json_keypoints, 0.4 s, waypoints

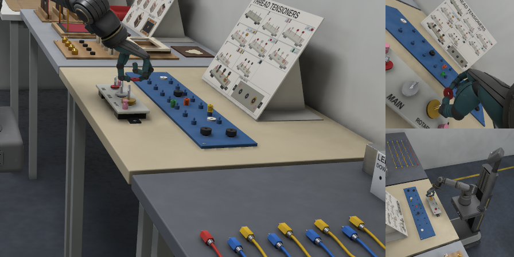R 443 -61 79, 5 0 -100, 100 -1 5, 11, tips 14 23 91, 15 54 92, 6 38 54. Base. Camera 35 -1536 470, 34 89 -31, 94 -33 8
{"arm": {"points": [437.3, -61.5, 198.8, 428.0, -61.1, 78.1, 458.5, -61.4, 79.7], "thumb": [14.3, 22.7, 90.6], "index": [14.9, 54.2, 91.7], "middle": [5.6, 37.6, 53.7]}, "base": [0.0, 0.0, 0.000]}

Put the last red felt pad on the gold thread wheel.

{"arm": {"points": [422.9, -69.8, 194.1, 414.5, -69.9, 73.6, 441.4, -69.8, 74.8], "thumb": [14.2, 24.4, 89.8], "index": [15.5, 50.0, 90.2], "middle": [5.7, 37.6, 53.6]}, "base": [0.1, -0.4, -0.001]}
